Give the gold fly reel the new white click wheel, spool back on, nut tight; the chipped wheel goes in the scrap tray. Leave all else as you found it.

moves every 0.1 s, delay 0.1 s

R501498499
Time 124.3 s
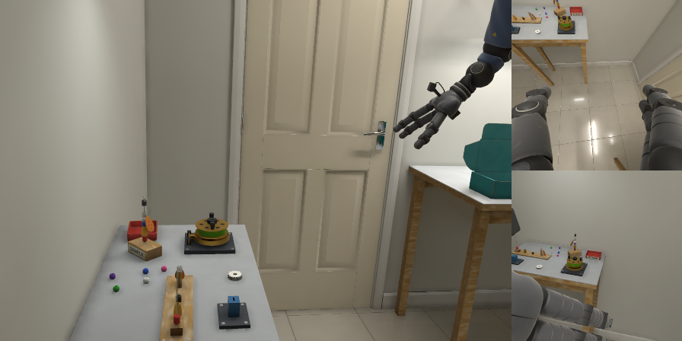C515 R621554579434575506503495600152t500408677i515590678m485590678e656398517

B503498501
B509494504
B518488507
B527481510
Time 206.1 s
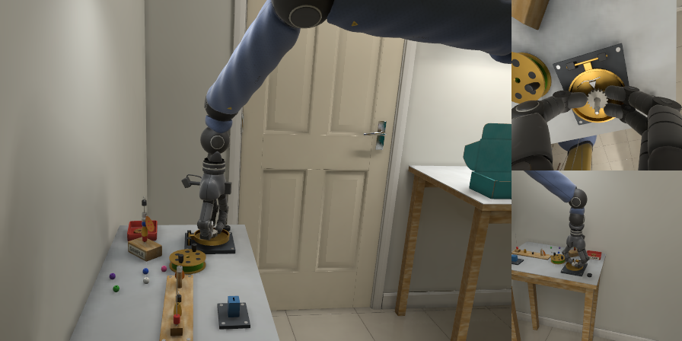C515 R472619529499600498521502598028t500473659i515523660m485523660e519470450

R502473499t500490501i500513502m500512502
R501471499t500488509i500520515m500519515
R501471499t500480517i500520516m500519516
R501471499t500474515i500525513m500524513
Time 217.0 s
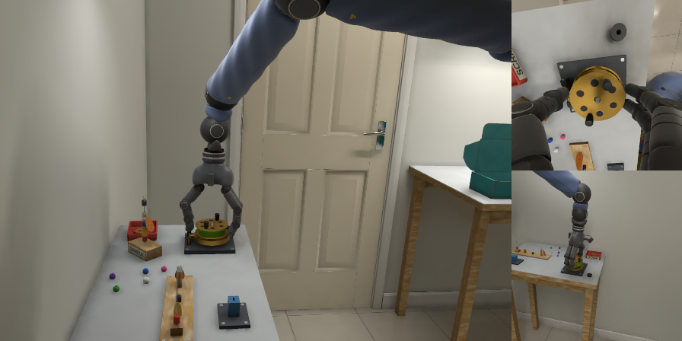C515 R472614529500600494600500495100t500438677i515560678m485560678e519467452

R502494500
R502488500
R501481499
R501475499
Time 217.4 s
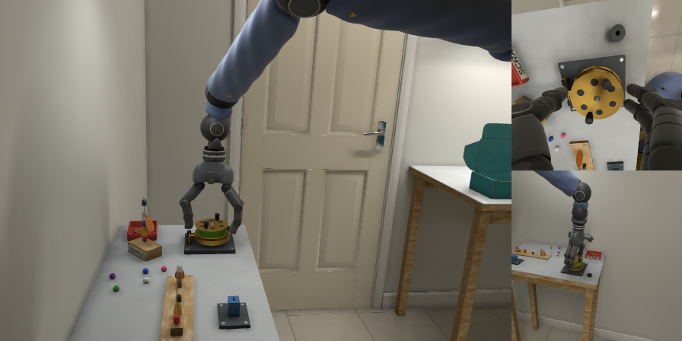C515 R472611529500600494600500495101t500438677i515561678m485561678e520464451

R501476500
R501481500
R501488500
R502494499
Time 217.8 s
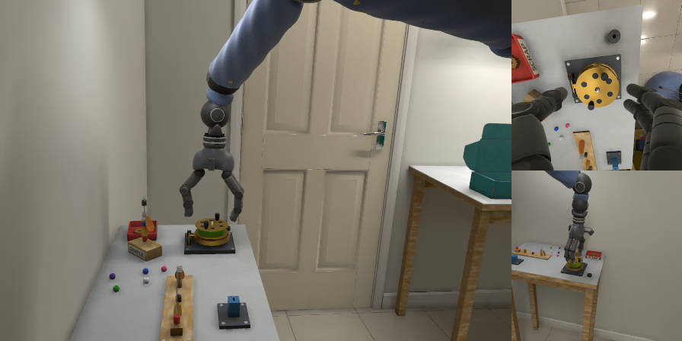C515 R472602529499600495600500495101t500438677i515561678m485561678e521459450

hold
hold
hold
R504497506501498500500t500511500i500491500m500491500
R506495513502496500500t500514500i500487500m500488500e498504510
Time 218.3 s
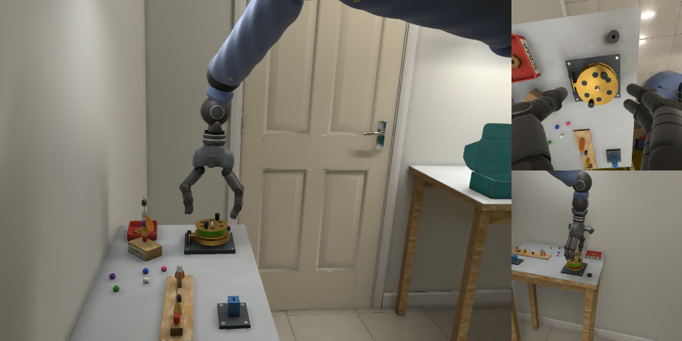C515 R472602529500600495600500495101t500438677i515561678m485561678e521460450

R507494516502494500500t500513500i500487500m500488500
R508494516502494500500t500506500i500488494m500488494
R508494516502494500500t500508493i500488488m500488489
R508495516502494501500t500510487i500487483m500487483
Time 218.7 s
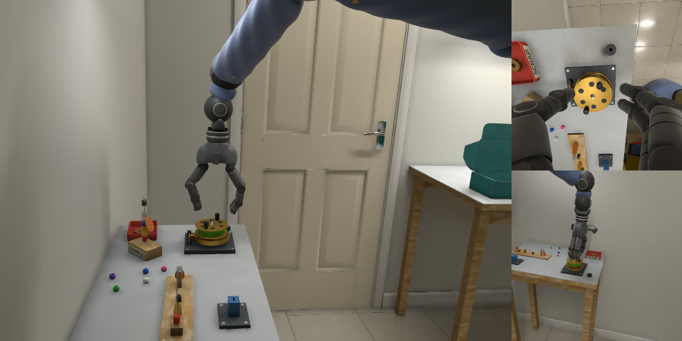C515 R475600537500600498600500504071t500451676i515544675m485545675e520460452

R507495516502494501500t500512483i500489488m500489487
R507494517501495500500t500511488i500491494m500490493
R507494516501495500500i500497498m500497498
R508495516500495500500t500504498i500497499m500496499
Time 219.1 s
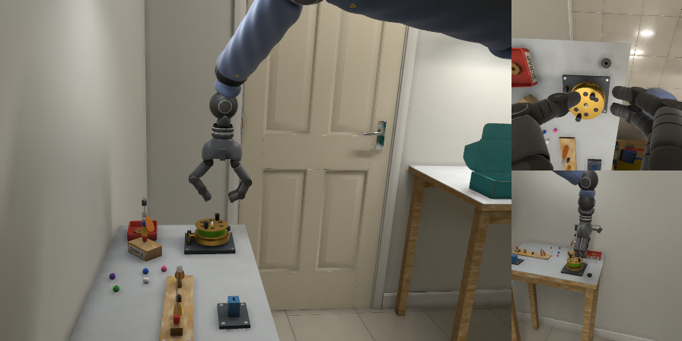C515 R478599544500600499599500512042t500466660i515531661m485531661e520461455

R508496516500494500500t500502500m500499499
R507499516500494500500t500497505i500494498m500494498
R506506514500495500500t500497503i500499500m500499500
R505514511500496500500t500502499
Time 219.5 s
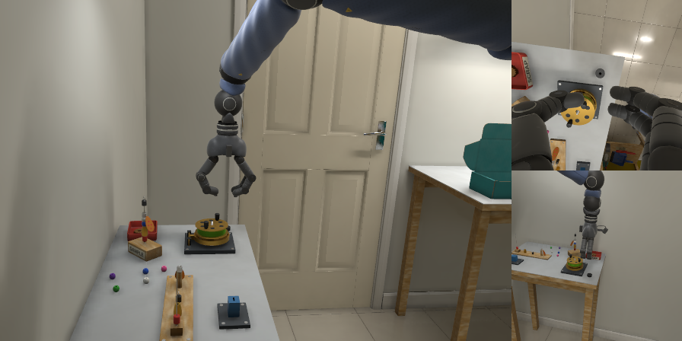C515 R481598550500600499598500520038t500468660i515528660m485529659e519463459

R505523507
R504529503
R502532501t500501499
R501531500
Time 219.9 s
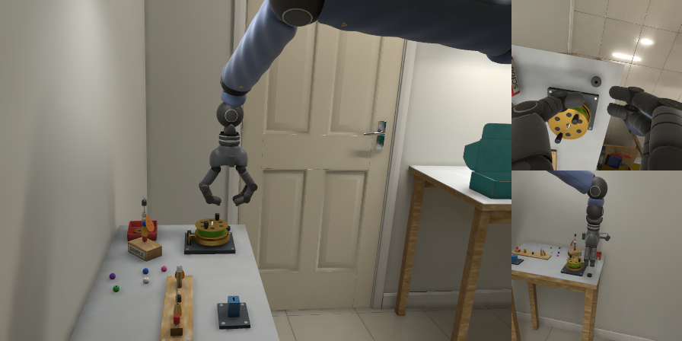C515 R482610554501600499597499523036t500470659i515528660m485528660e518473463

R502525499e498520509
R501516499e499513509
R502508499
R502502499
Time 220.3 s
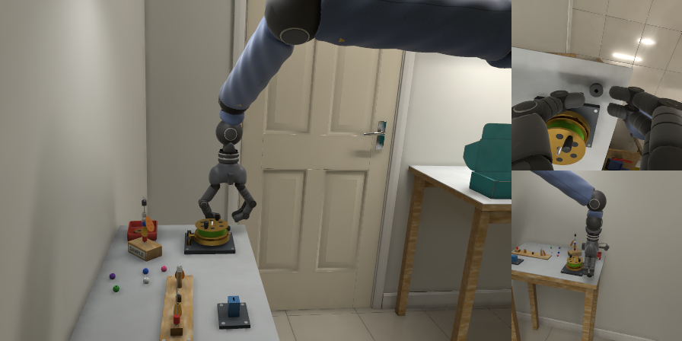C515 R482621554501600499597500523036t500470659i515528660m485528660e517479465

hold
hold
hold
R500504501
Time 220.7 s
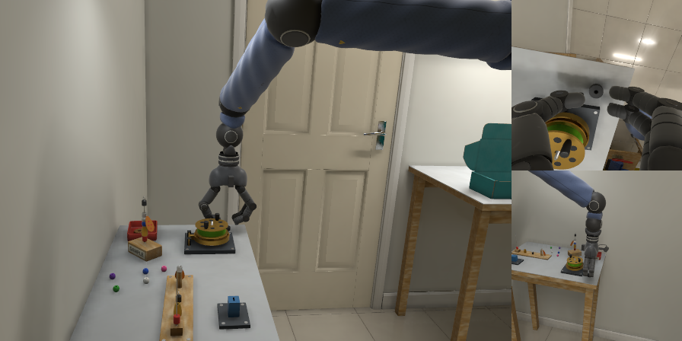C515 R482621554500600499597500523036t500470659i515528660m485528660e517479465

R500509502
R500510501
R500509499
R501509499
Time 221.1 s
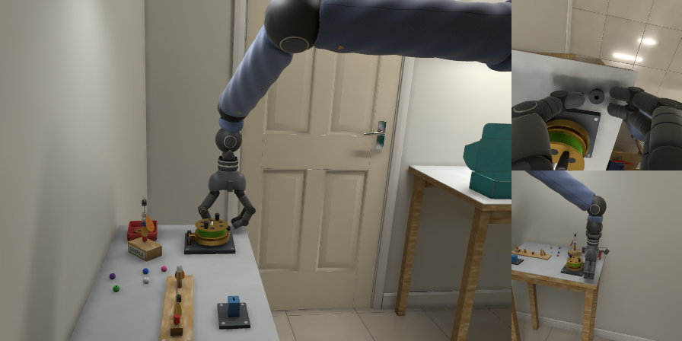C515 R481626554501600499597500523036t500470659i515528660m485528660e517482467

R502508499
hold
R501500499
hold
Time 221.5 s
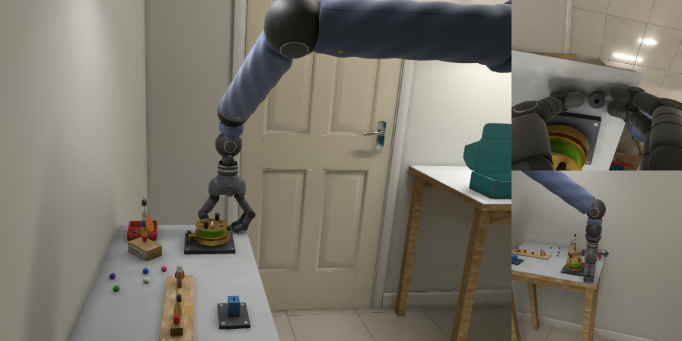C515 R481628554501600500597500523036t500470658i515528659m485528660e517484467

hold
Rt500505501i500496501m500496501
R501500500500499501500
Rt500504500m500495500
R501500499500500500500t500503500i500495500m500495500
R501500499500501500500i500495500m500495500
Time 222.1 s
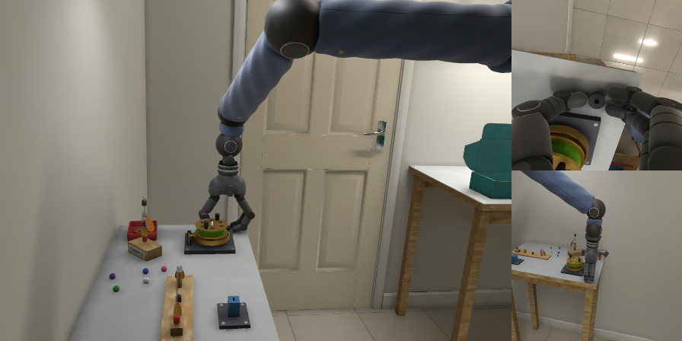C515 R481628555500600500597500524027t500474659i515525660m485524660e517484467

Rt500503500m500495500
Rt500503500i500496500m500496500
Rt500503500i500496500m500496500
Rt500503501i500496501m500496501
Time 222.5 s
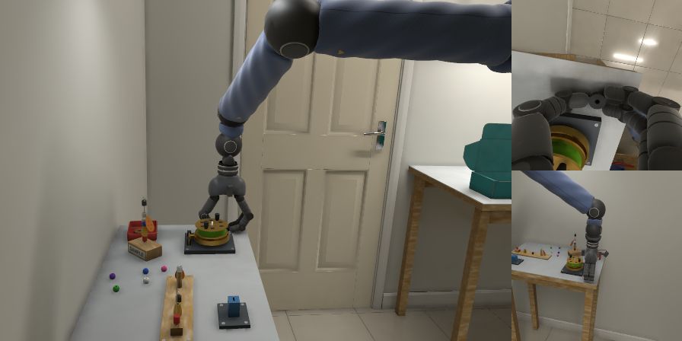C515 R481628555500600500597500523019t500477658i515519659m485519659e517484467

Rt500499501i500496501m500501501
Rt500498500i500496500
Rt500501499i500500499m500499499
Rt500504498i500500499m500497499
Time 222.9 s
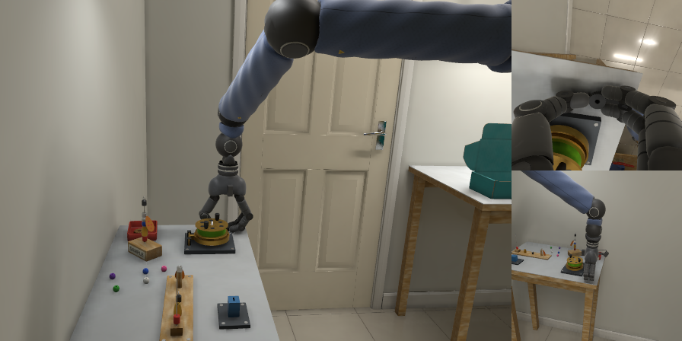C515 R481628555500600500597500523018t500477658i515516660m485518660e517484467

Rt500506498i500499499m500496499
hold
R501498499i500497500m500496499
R501490499
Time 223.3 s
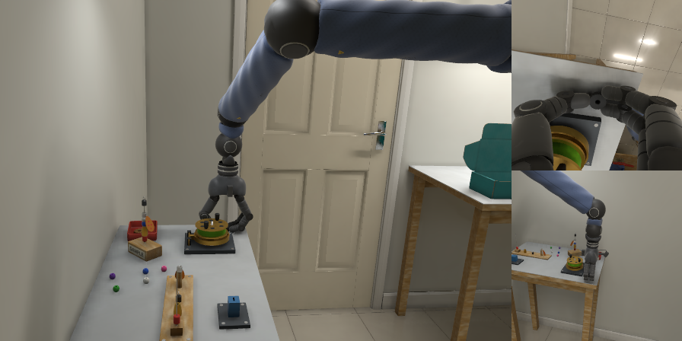C515 R481628555500600500597500523015t500479658i515517659m485517659e517484467

R501481499i500497499m500495499
R502473499i500496498
R502470498
R501469498
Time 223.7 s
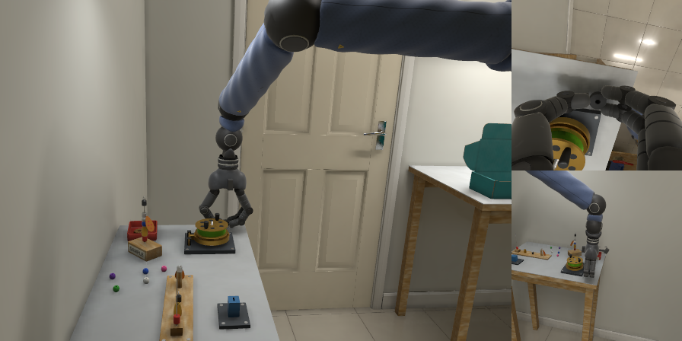C515 R481620554500600500597500523015t500479658i515516659m485517660e517478464

R501471497
R500473496500498500500
R499477496500496500500e501488500
R499482495500491500500
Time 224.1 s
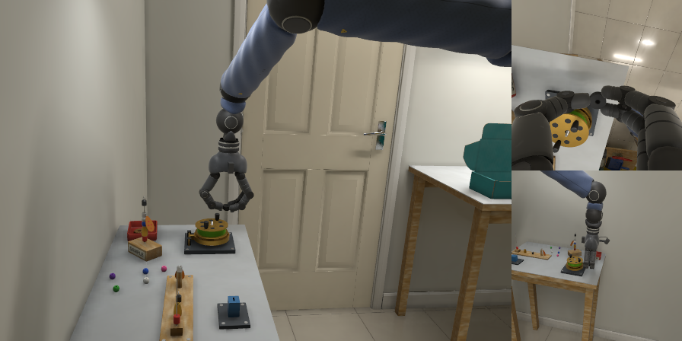C515 R481609553500600500597500525015t500479658i515516659m485517660e518470461

R500486496500486500500
R501490495500483499500
R500491495500482500500
R499492494500481500500
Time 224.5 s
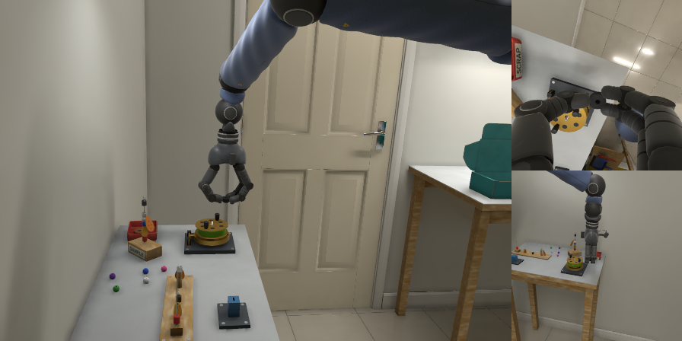C515 R480603551500600500589500545015t500479658i515516659m485517660e518470458

R499494494500481500500
R499496493500482500500
R500497493500482500500
R499499492500482500500
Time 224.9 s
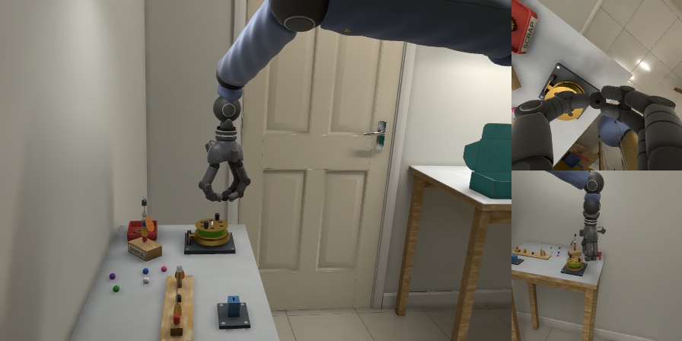C515 R479602549500600500573500568015t500479658i515516659m485517660e518473454

R499500491500482500500t500504499i500497499m500495497
R499500492500482500500
R499500492500482500500e500498502
R499500491499482501500e500490505
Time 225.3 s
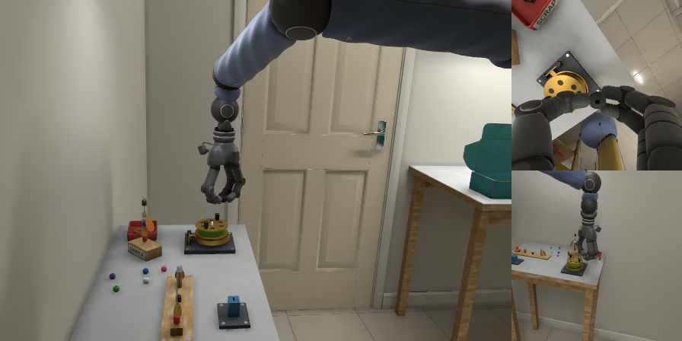C515 R478603545501600500551499586015t500479658i515516659m485517660e518475451

R498499490499482501500e500497500
R498499490500481500500e500507496
R498500490500481500500
R499500491500482500500
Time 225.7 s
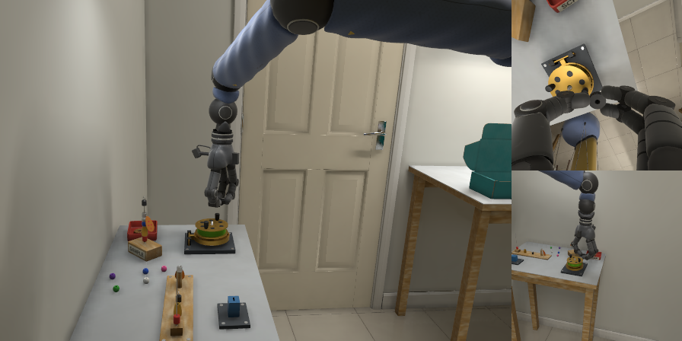C515 R477603541500600500525500597015t500479659i515516659m485516660e519475448

R500499493500482500500
R500499494500482500500e499499504
R500499494500482500500e499494506
R499499494500482501500e500499500
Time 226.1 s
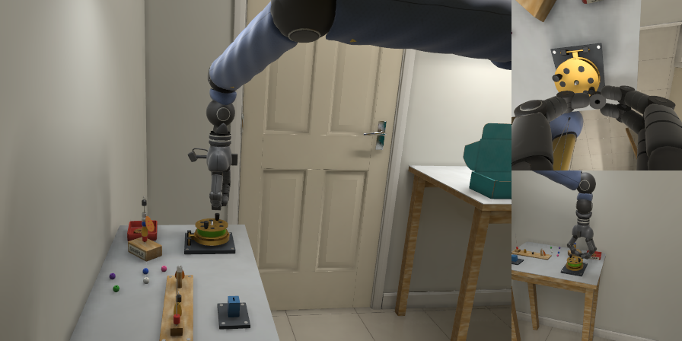C515 R476603538501600500498500600015t500479659i515516659m485516660e519474446

R500501493500481501500
R499499492500481500500
R499499493500482500500
R499500493500482500500e500505499
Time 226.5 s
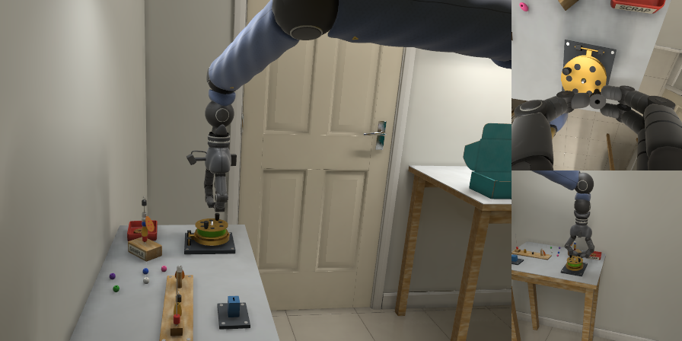C515 R475604535501600500469500595015t500479659i515516659m485516660e519478443

R500499494500482500500e500493503
R500498493500482500500e500495502
R499498493500482500500e499506501
R499500492500482500500e499512498
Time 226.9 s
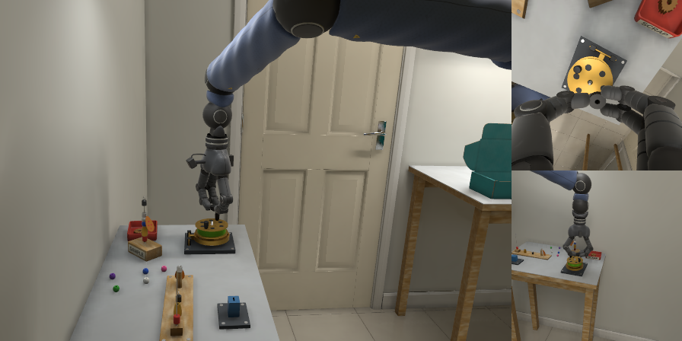C515 R474605533501600500444500583015t500479659i515516659m485516660e520476441

R499500492500482501500e500511496
R499501493500484501500e500513499
R500499495500486500500e500509499
R500497496500490500500e499500504
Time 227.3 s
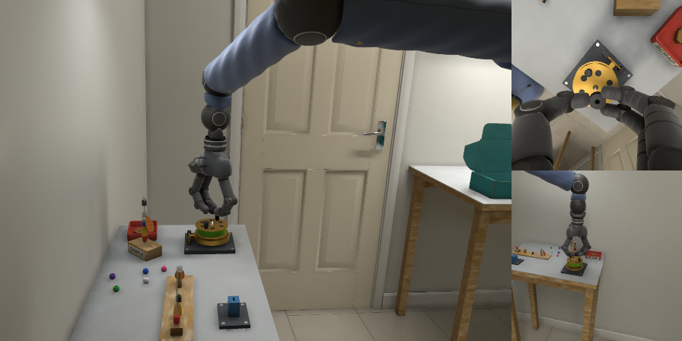C515 R473605530500600500425500566015t500479659i515516659m485516660e520479438

R501499497500494500500e499496505
Re498495509
R502499499500499500500e498496510
Re499494507
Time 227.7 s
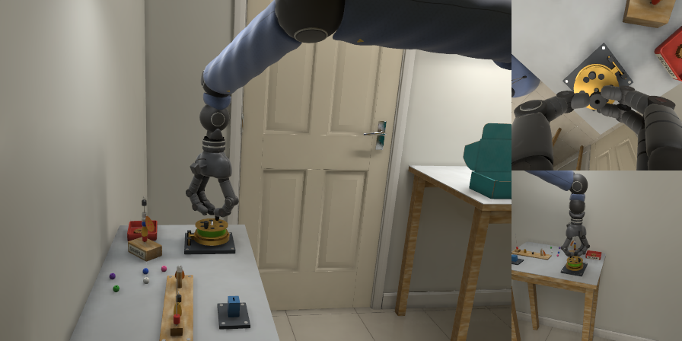C515 R473605529500600500420500560015t500479659i515516659m485516660e520476439

hold
hold
hold
hold
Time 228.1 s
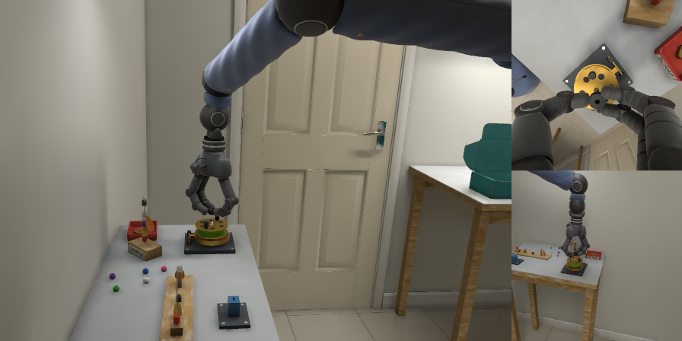C515 R473605529500600500420500560015t500479659i515516659m485516660e520475439

R502504499
R503510499
R502511499
R501508499
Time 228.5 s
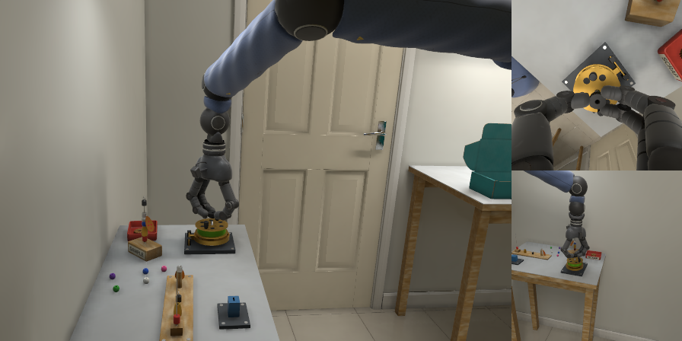C515 R473609529500600500420500560015t500479659i515516659m485516660e520478440

R501506499
R502505499
R502503499
hold
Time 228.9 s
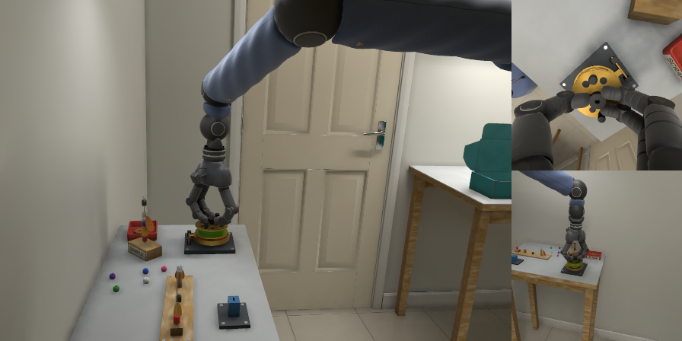C515 R473612528500600500420500559014t500479658i515515659m485516659e520480440

hold
R501500500500504500500
R501500501500508500500t500505498m500497500
R501499501500513500500
R501499501500518500500
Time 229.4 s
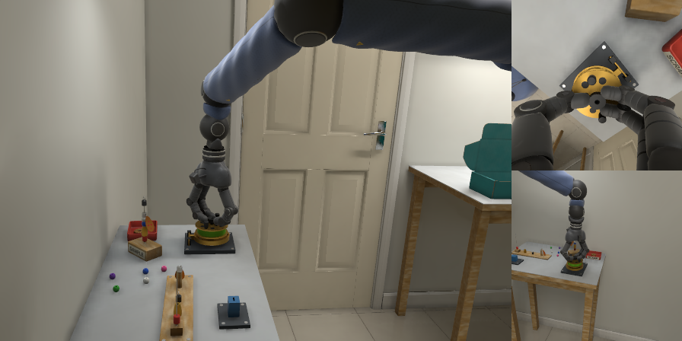C515 R473612528500600500425500566014t500479658i515515659m485516659e520479440

R501500501500526500500e498489512
R502500501500535500500
R502500501500543500500
R502500501500549500500e498483520
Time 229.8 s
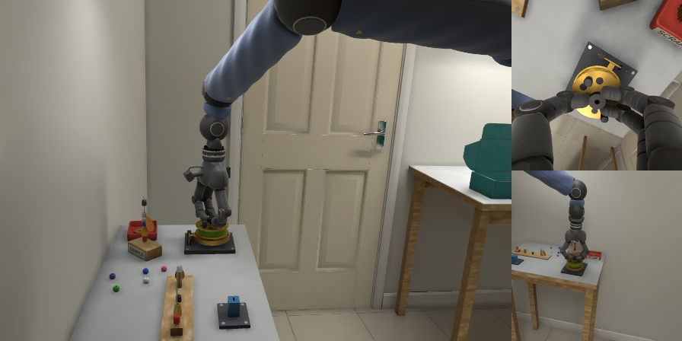C515 R473612528500600500452500588014t500479658i515515659m485516659e520474443

R502500501500551500500
R502500501500551500500e499480524
R503499501500551500500
R503500500500552500500
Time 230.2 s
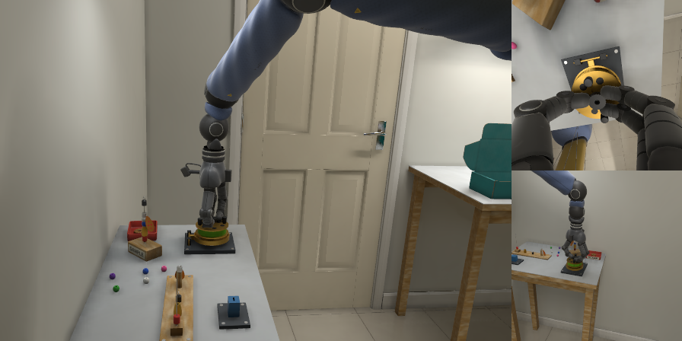C515 R472612529500600500533500594014t500479658i515515659m485516660e520461451

R503500500500552500500e501480525
R503499500500552500500
R503500500500552500500
R503500500500552499500e502484530
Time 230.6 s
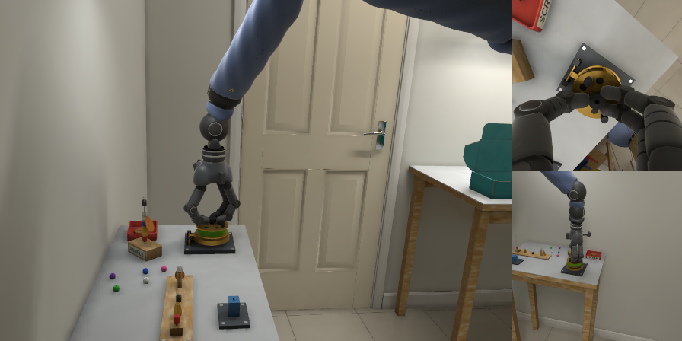C515 R472612529500600500590500544014t500479658i515515659m485516660e522451460

R503500499500552500500
R503500499500551500500e504485531
R503500499500551500500
R503500499500551500500
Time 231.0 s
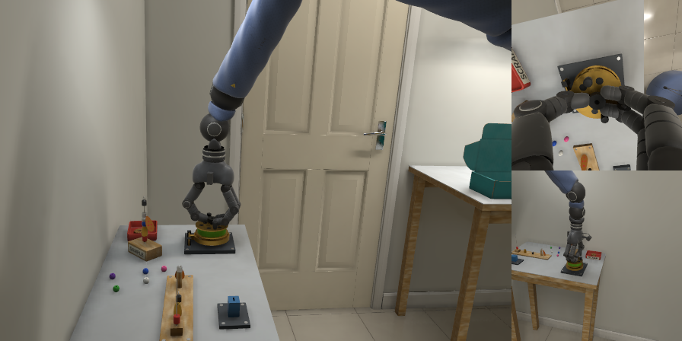C515 R472612529500600499595500469014t500479658i515515659m485516660e524441472

R503499499500551499500e505489533
R503500498500552499500
R503500498500551500500e503497522
R502499498501550500500e500503508
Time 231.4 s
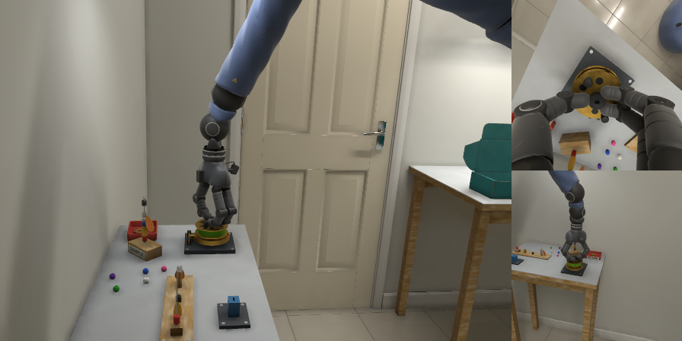C515 R473612529500600499547500412014t500479658i515515659m485516660e527435483

R502500498501548500500e498507503
R502500498500547500500e497508502
R502500499500547500500e497508502
R502500499500547500500e497508502
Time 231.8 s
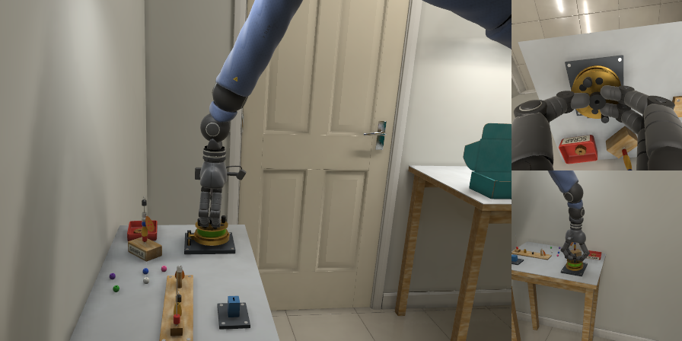C515 R473612529499600500477500403014t500479658i515515659m485516660e527435483

R502499499500547500500e497508503
R502500499500547500500e497508503
R502500499500544500500e497509503
R502499499500538500500e497509503
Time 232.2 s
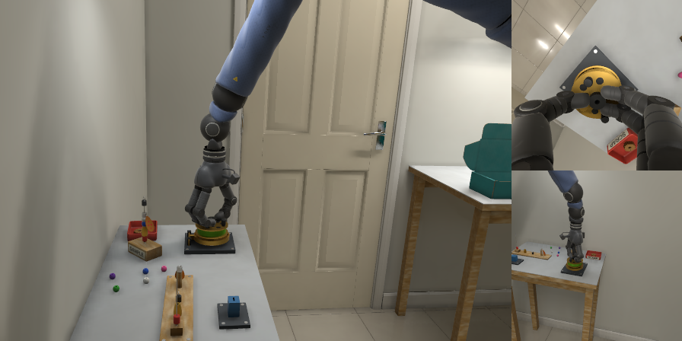C515 R473612529500600501420500440014t500479658i515515659m485516660e527435483

R501500499500528500500e497509504
R501500499500514500500m500496498
hold
R502499500500501500500
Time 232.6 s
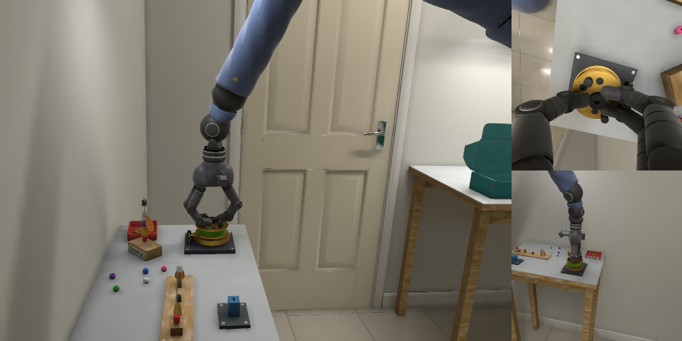C515 R473612529500600501405500469014t500479658i515515659m485516660e527435483

hold
Rt500503499i500499500m500497499
Rt500501500m500499500
R501500499500499500500t500499500i500501500m500501500
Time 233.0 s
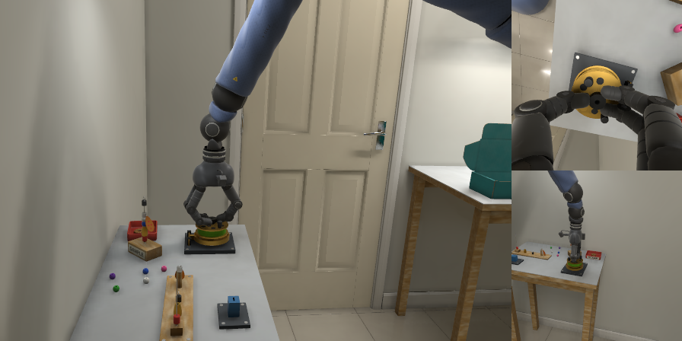C515 R473612529500600501405500470015t500479658i515515660m485517660e527435483

Rt500497500i500503500m500502500
R502499499500501500500t500496500i500504500m500504500
R502499500t500494500i500509500m500508500
R502495500t500490501i500513500m500514500
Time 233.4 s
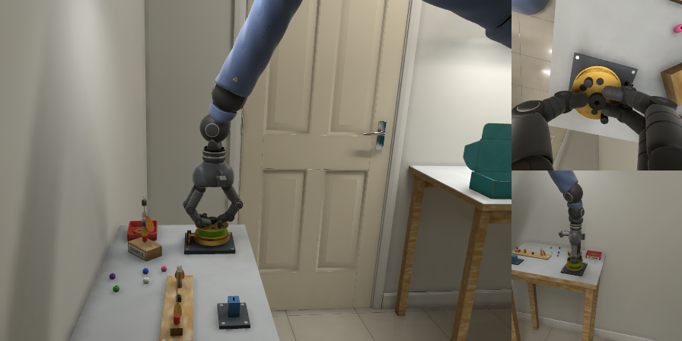C515 R473612529500600501405500470023t500474658i515519659m485520660e527435483

R502487500t500493500m500511500
R501478499t500496500m500506500
R501471499
R501469499
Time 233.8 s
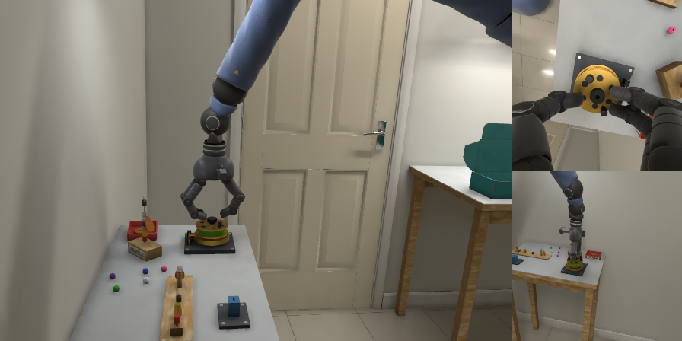C515 R473605529500600501405500470040t500467658i515530660m485530660e530429482

R501474499
R501483499
R501492500
hold
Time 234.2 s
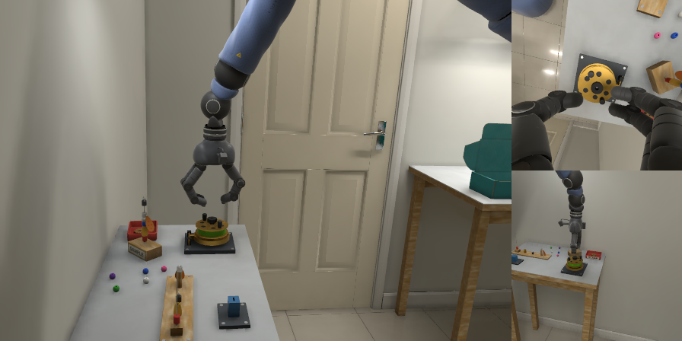C515 R473597529500600501405500470041t500467659i515530660m485530660e532423481

hold
hold
Rt500499502i500501502m500501502
Rt500490510i500512510m500512510
Rt500472519i500532519m500532519
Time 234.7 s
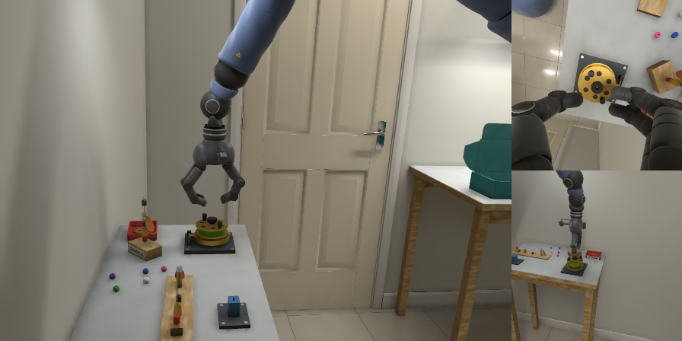C515 R473597529500600501405500470042t500467660i515531661m485531661e532423481

Rt500454517i500549517m500549517
Rt500455509i500542509m500542509
Ri500525501
Rt500484497i500514498m500513498
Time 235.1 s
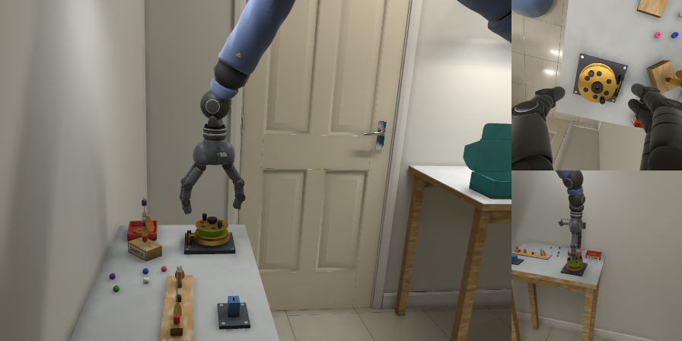C515 R473597529500600501405500470140t500418679i515581680m485581680e532424481

hold
Ri500504499
R502498499500497500500t500506500i500493500m500494500
R501498499500489500500t500512500i500488500m500489500
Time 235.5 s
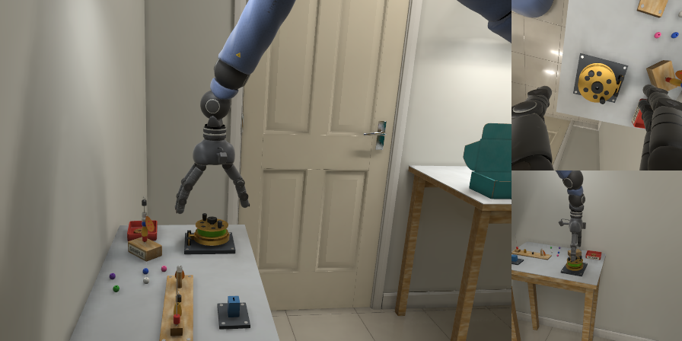C515 R473597529500600501405500470152t500409677i515590678m485589679e532424481

R501498500500479500500t500512500i500489500m500489500e491517483
R501498500500470500500t500510499i500489499m500491499e486527465
R501498499500464500500t500507499i500489499m500490499e483538455
R501498499500461500500t500506500i500489500m500490500e484543456
